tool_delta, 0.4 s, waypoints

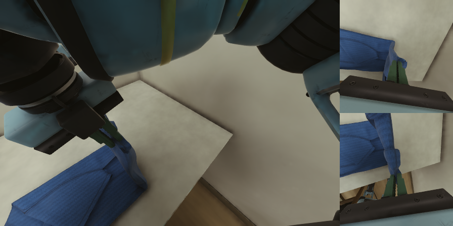R -112 197 139, 16 97 16, 68 -23 69, 6. L -266 199 284, 16 97 16, 68 -22 70, 2. Base. Head -6 43. Camera 488, 0 68 73, 100 0 0

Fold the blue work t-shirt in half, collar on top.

R500491499500500500498 L500491500500500500498 B500500500 E501500
